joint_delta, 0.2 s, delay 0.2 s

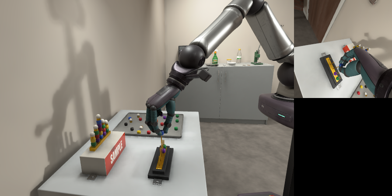R joints -1 38 27 88 -40 24 31, 632 221 115, 0 0 -100, 94 33 0, 7, tips 15 36 124, 23 58 125, 6 57 125, -10 43 56, -22 42 51. Torso joints 634. Base. Camera 691 768 365, -3 -96 -26, -100 5 -5

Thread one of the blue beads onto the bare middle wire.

R498503494504497492504493t499511496i500495499m499494497r500500500l500500500 B500500500
